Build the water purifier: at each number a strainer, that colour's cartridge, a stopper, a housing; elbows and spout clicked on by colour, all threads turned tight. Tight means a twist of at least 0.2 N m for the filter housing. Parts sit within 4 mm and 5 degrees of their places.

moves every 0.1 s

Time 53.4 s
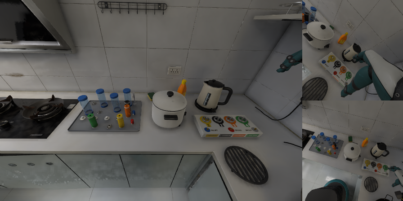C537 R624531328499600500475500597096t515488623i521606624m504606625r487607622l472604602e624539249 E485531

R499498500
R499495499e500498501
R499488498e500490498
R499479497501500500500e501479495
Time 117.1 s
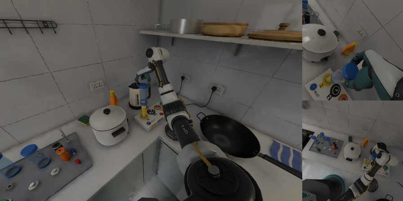C536 R490582407500600500407500536050t516514624i524579626m507578625r490543556l478542551e529580339 E455534

R501498498
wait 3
R500506498499500501500
R500516498
R501529498499500501500
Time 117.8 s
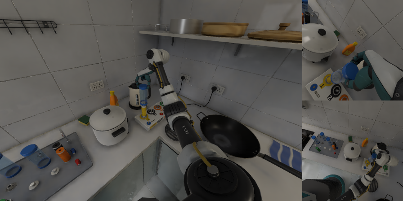C536 R490585407500600499407500536050t516514624i524579626m507578625r490543556l478542551e531582338 E455534

R500537498
R500544498
R500546498
R500542498
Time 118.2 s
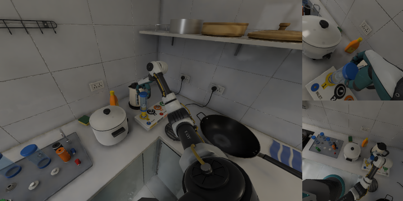C536 R490601407499600499407500536050t516514624i524579626m507578625r490543556l478542551e537590335 E455534

R500536498
R500524498
R500515498
R499509498
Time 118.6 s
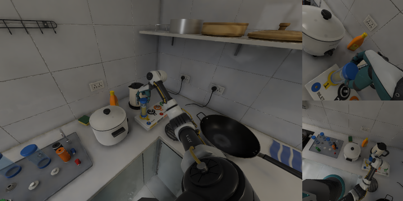C536 R490613407499600499407500536050t516514624i524579626m507578625r490543556l478542551e540595332 E455534

R499507498
R500504498
hold
hold
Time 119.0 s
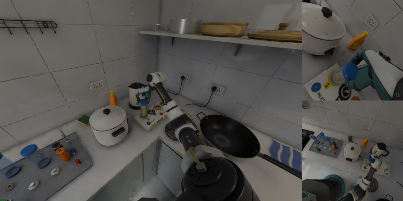C536 R490615407499600499407499536050t515514624i523579626m507578625r490543556l478542551e540596331 E455534

R500499498500512500500
R500499498500525499500
R500499498500540499500
R500499498499549499500
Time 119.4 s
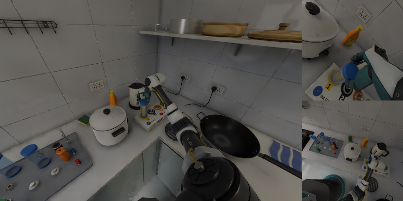C536 R490615407499600499420500560050t514514624i524579626m507579625r490543556l478542551e542600329 E455534

R500499498499555500500
R500499498500557500500
R500499498500558499500
R500499498499558499500
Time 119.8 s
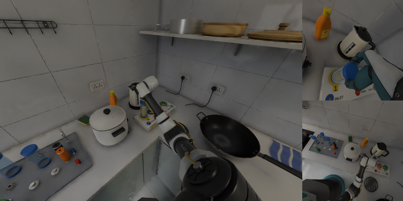C536 R490615407498600499480500598050t515514624i524578626m507579625r490543556l478542551e531608324 E455534

R500499498499557499500
R500499498499557499500
R500499498499557498500
R500499498498557498500
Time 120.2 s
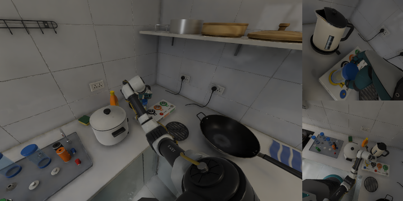C536 R491615407498600499552501586050t515514624i524578626m507578625r490543556l478542551e510606323 E455534

R500499499498554499500
R500499499499551499500t504527494i498485497
R500499498500543499500
R500499498500535500500
